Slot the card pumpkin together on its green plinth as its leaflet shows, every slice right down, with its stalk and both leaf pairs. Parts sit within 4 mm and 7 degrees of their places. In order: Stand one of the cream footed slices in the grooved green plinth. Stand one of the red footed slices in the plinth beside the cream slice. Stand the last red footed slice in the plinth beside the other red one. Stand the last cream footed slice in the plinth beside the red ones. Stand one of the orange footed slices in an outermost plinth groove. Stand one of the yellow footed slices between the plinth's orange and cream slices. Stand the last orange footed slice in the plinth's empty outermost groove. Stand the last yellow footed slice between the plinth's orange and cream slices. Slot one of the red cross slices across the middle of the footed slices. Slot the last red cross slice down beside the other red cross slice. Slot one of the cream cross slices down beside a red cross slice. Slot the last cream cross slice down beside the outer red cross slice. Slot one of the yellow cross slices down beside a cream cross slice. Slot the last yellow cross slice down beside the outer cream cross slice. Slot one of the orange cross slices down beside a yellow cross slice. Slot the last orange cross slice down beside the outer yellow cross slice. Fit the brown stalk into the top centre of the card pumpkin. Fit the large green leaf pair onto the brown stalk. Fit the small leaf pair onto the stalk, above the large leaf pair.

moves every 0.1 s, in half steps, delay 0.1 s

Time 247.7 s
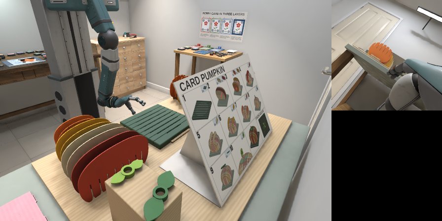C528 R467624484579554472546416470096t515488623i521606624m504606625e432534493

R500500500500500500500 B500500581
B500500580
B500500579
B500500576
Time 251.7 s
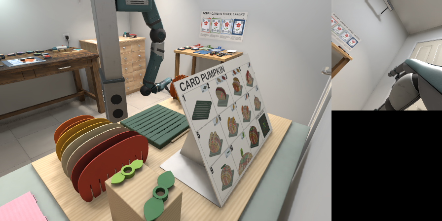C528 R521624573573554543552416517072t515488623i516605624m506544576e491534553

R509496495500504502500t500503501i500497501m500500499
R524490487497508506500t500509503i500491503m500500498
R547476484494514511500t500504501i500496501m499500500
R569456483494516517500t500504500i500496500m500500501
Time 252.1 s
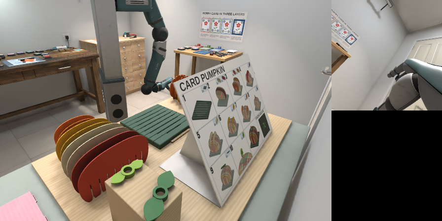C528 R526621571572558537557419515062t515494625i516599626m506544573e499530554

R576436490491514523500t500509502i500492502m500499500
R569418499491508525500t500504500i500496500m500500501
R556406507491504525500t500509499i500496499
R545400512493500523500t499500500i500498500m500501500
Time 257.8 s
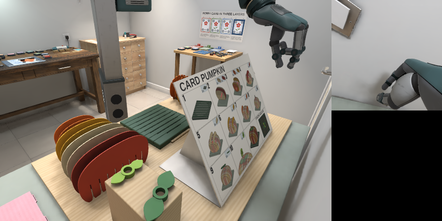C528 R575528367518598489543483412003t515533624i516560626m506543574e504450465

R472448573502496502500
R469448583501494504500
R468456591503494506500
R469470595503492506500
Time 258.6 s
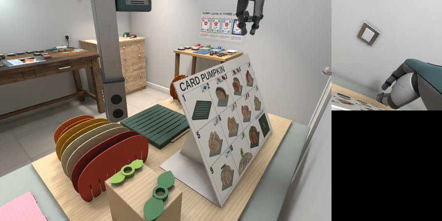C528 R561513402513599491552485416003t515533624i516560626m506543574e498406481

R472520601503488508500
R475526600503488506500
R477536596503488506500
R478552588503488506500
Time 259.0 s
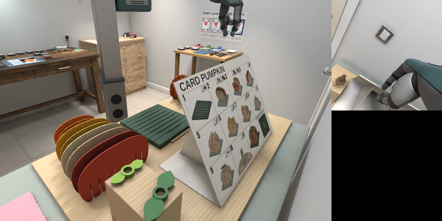C528 R553518426508599493561489422003t515533624i516560626m506543574e497397490

R482566576501490506500
R488582561501492504500
R492592547502494502500
R495596536
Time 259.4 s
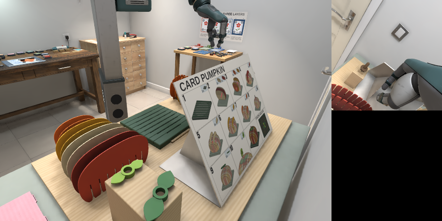C528 R549531440505600494566492426003t515533624i516560626m506543574e501401489

R497594526500496500500
R498576516
R498552512
R499526506
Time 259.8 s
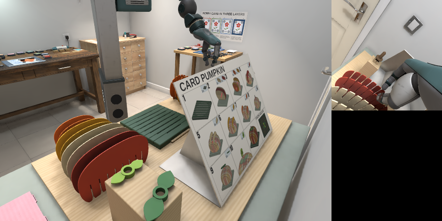C528 R548550446505600494568492428003t515533624i516560626m506543574e508414483

hold
hold
hold
R500516502502500502500
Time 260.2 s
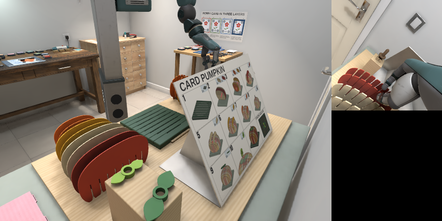C528 R548554446505600494568492428003t515533624i516560626m506543574e510417482

R498532502
R498542500
R500546498
R500544500
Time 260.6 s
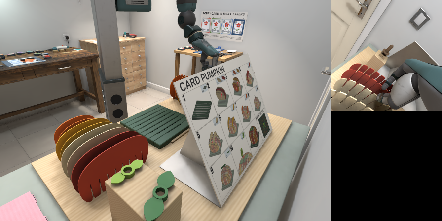C528 R548561446504600495569494428003t515533624i516560626m506543574e511422480

R500536500
R500520500
hold
R500500500
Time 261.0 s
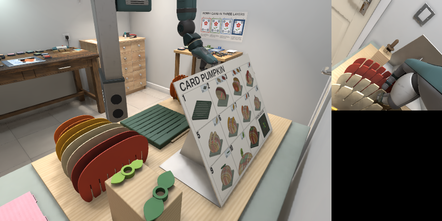C528 R548567446504600495569494428003t515533624i516560626m506543574e513429478

Rt500505500i501494500
hold
Rt500505500i501493500
Rt499505500i500495499
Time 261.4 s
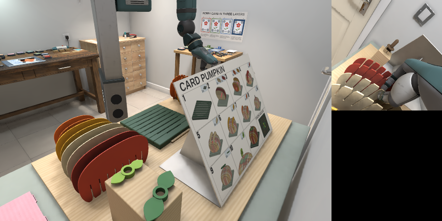C528 R548567446504600495569494428000t515538624i517554626m506543574e513430478

Rt500505500
Rt500502499i500497499
Rt501504498i501493498m500500498
Rm500500497
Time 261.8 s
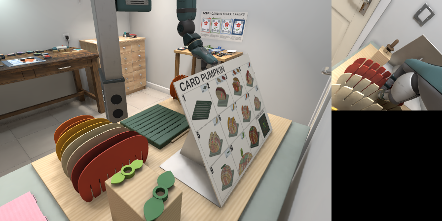C528 R548567446504600495569493428000t515539625i516553626m506544574e513430478

Rt500506498i501493498m500500497
R500496500m500500497
R500480500
R500462500t501506498m500500497
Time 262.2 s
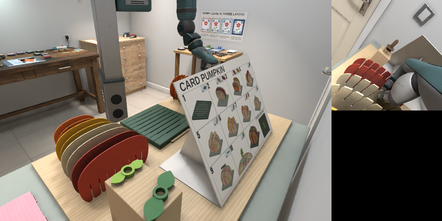C528 R548566446504600495569494428000t515539624i517551626m506544570e513429478

R498446502
R500434500
R500414500
R500398500
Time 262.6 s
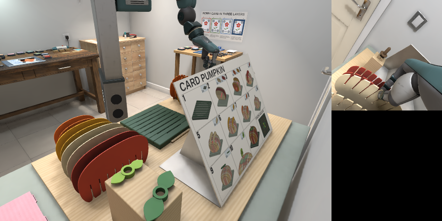C528 R548554446504600495569493428000t515538624i517551626m506544568e510419481

R498390498
R493396489502504500500
R480430455502510500500
R466466421500516500500
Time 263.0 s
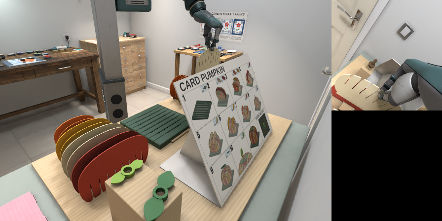C528 R547531444505600495567493426000t515538624i517551626m506544568e501401489

R459490402500520500500
R457498401500520500500
R464500423500514500500
R471500446498510500500
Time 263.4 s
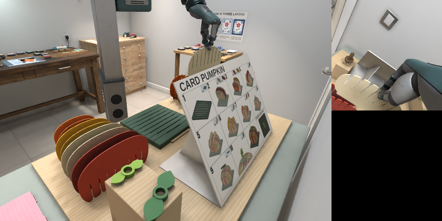C528 R539529423504600495555494417000t515538624i517551626m506544568e494401483

R484500470
R493500489500502500500
hold
hold
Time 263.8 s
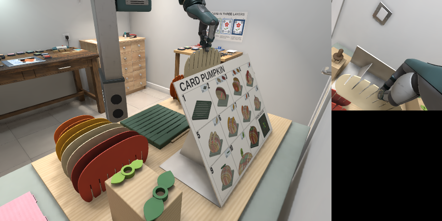C528 R537529419504600495553494415000t515538624i517551626m506544568e493402481

hold
B493500503
B482500509
B469500515
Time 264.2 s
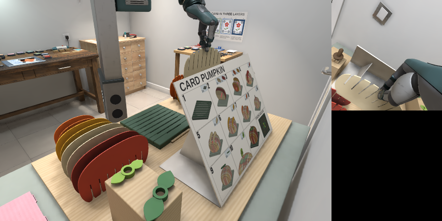C528 R535529419503600495554494416000t515538624i517551626m506544568e490402480

B458499521
R496498499 B448499526
B441498528
B437498530
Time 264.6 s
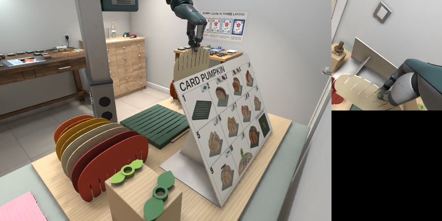C528 R523529417504600495560493420000t515538624i517551626m506544568e474402475

B436498530
B438498529
R502500500 B443498527
B450499524
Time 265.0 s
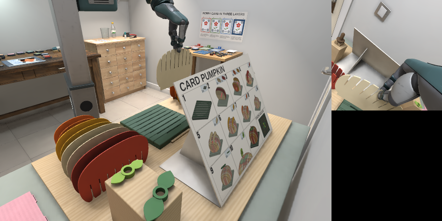C528 R510529414505600495566493425000t515538624i517551626m506544568e459402469

B460499518
R502500500 B471499514
B483500508
hold
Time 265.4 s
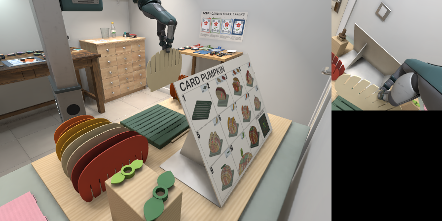C528 R501529411505600496570493429000t515538624i517551626m506544568e446402462

hold
hold
hold
Rt501507498i501496498m500501499
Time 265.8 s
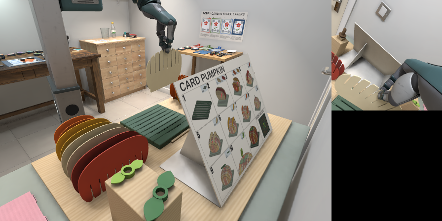C528 R502529411505600495570493429000t515538624i517551626m506544568e445402462

hold
hold
hold
hold
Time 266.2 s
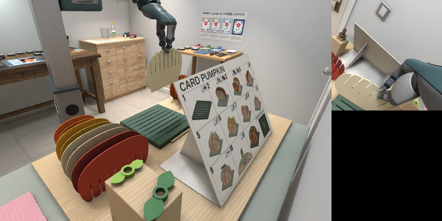C528 R502529411505600495570493429000t515540624i517552625m506545567e446402462

hold
R499504480498502500500
R498512457498506498500
R495536447498508498500
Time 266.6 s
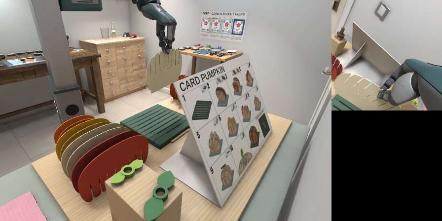C528 R502530408505600495569493428000t515540624i517552625m506545567e446403461

R495560449496506497500
R496582467
R500594488
R500584498
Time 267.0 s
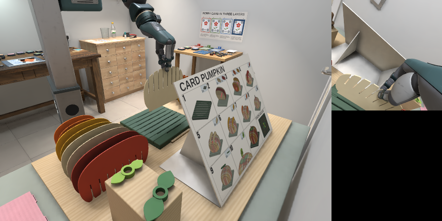C528 R501544400506600493566491426000t515540624i517553625m506545567e448414453

R498566502
R498548502
R498534500
R500522502
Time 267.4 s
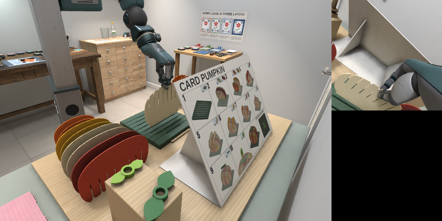C528 R501557399506600493566491426000t515540624i517553625m506545567e452426449

R500512500
R500506500
hold
hold
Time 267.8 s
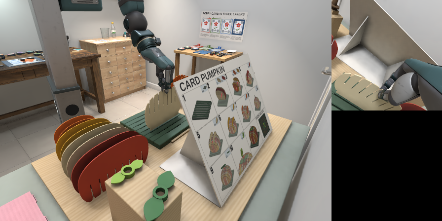C528 R501560399506600493566491426000t515540624i517553625m506545567e453429448

hold
R498502500500502500500
R498504500
R498508500
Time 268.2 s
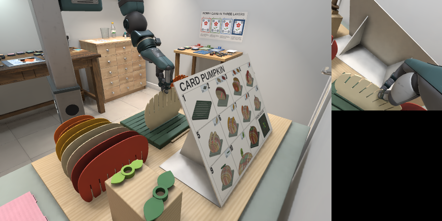C528 R501560399506600493566491425000t515540624i517553625m506545567e453430448

R498510500500502500500
R500512500
R500510500
R500508500500500500500
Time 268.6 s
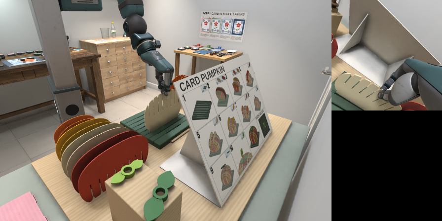C528 R501563399506600493566491425000t515540624i517552625m506545567e453431448

R500504500
R503504504
R507504507500498500500
R509502509
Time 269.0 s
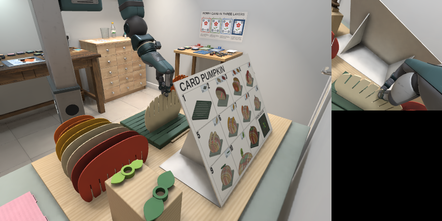C528 R501563400507600493566491425000t516540624i517552625m506545567e454432448

R509500509500498500500
R505502507500498500500
R502506502
R498508498
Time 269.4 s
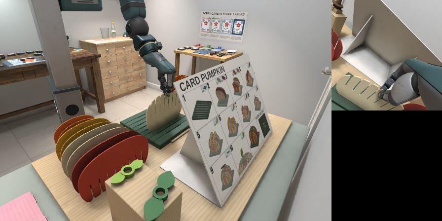C528 R503564401507600493567491426000t515540624i517553625m506545567e455433448

hold
R498502498
hold
R498500500500500500500
hold
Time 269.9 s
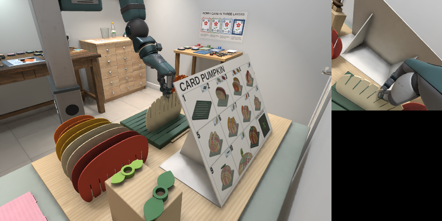C528 R502565401506600493567491426000t515540624i517553625m506545567e455434448

R500500500t501504499i500496499
Rt500501500i500499500
Rt500499500i500501500
Rt500497500i500503500
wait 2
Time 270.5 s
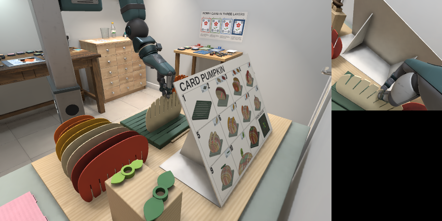C528 R502565401506600493567491426000t515537624i516555626m506545567e455434448

Ri500502500m500500502
Rm500498504
R500496500t500498500i499503500m500499505
R500480502m500499504
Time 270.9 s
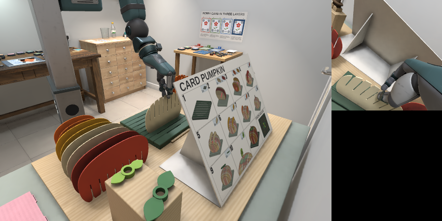C528 R502565401506600493567491426000t515536624i516557626m506543571e455434448

R499466504t500498500i499502500
R496464518502498500500m500500502
R492472529504498503500i500501500
R495484522
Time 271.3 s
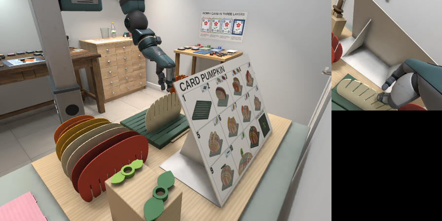C528 R502559403506600494567491427001t515535624i516559626m507543573e454428449

hold
hold
hold
hold
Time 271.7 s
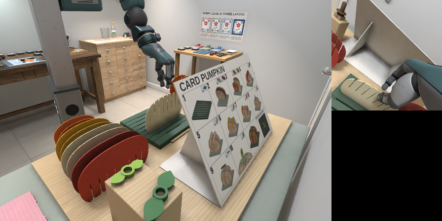C528 R501557405506600495568492427002t515535624i516559626m507543574e454425451

B507500500
B519500500
B532500500
B543500500
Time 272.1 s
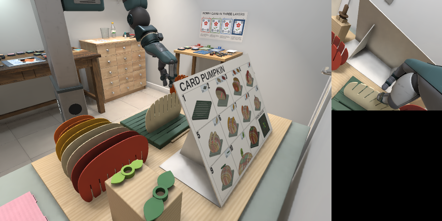C528 R505557408506600495568492427002t515535624i516559626m507543574e457425453

B553500500
B559500500
B563500500
B563500501
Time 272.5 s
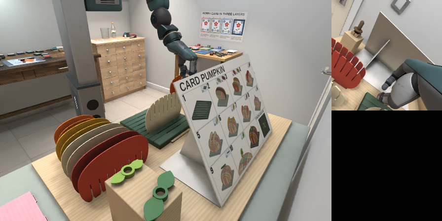C528 R528557424506600495568492427002t515535624i516559626m507543574e480426469

B560500501
B554500501
B546500501
B535500501
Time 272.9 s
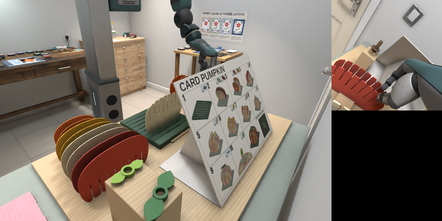C528 R546558437505600495568492427002t515535624i516559626m507543574e496425481

B522500501
B509500500
hold
hold
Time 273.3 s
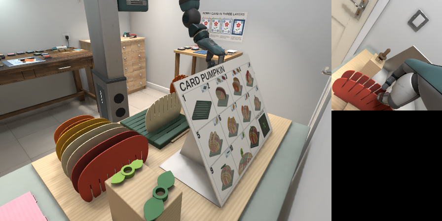C528 R553558442505600495568492427002t515535624i516559626m507543574e504425487

hold
hold
hold
hold
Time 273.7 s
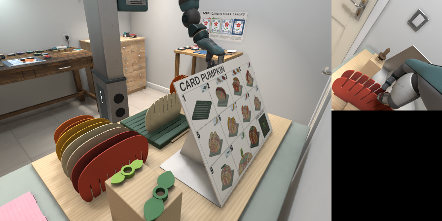C528 R553558442506600495568492427002t515535624i516559626m507543574e504425487

hold
hold
R506518499
R508536497500498500500
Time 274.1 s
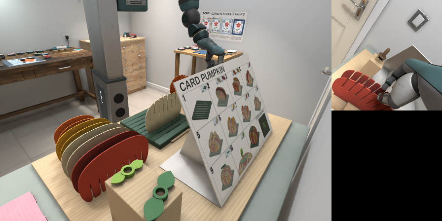C528 R553559442506600495568492427002t515535624i516559626m507543574e505427486

R506544497
R502540498
R500524502500500500500
hold
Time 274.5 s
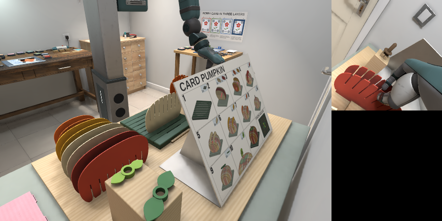C528 R554567441505600495569493428002t515535624i516559626m507543574e507434485

hold
Rt500504500i500494500
hold
Rt500504500i501493500
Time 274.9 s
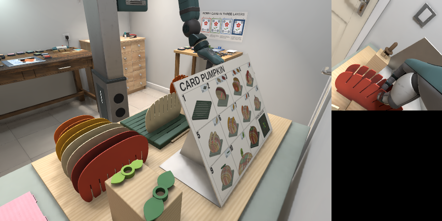C528 R554567441505600495569493428000t515537624i516556626m507543574e507434485

R500500500t500504500i501495499
Rt500504500
Rt500502499i500496499
Rt501504498i501494498m500500498
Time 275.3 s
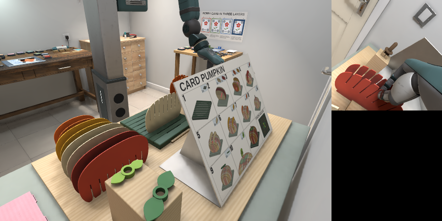C528 R554567441505600495569493428000t515539625i517553626m507543574e507434485

Ri501493498m500500497
Rt500506498m500500497
R500496500m500500497
R500482500m500500497
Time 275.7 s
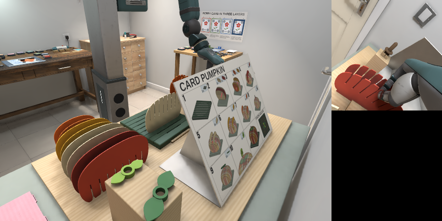C528 R554567441505600495569493428000t515539624i517552626m507543570e507434485

R500464500
R500450500t501505499m500500498
R500438500
R500420500
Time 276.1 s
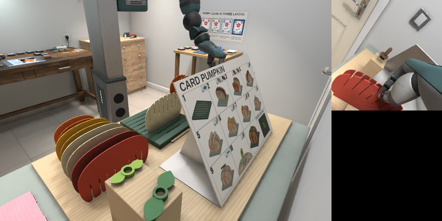C528 R554558441505600495569493428000t515539624i517552626m507543568e505428486

R500404500
R500398500
R498402502
R497424506
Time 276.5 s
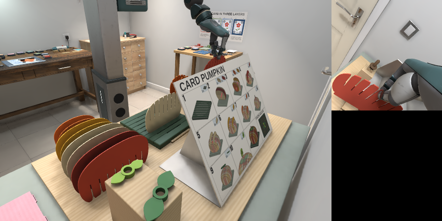C528 R554538441506600495569492428000t515539624i517552626m507543567e500412492

R497450508
R497478506
R500494502
hold
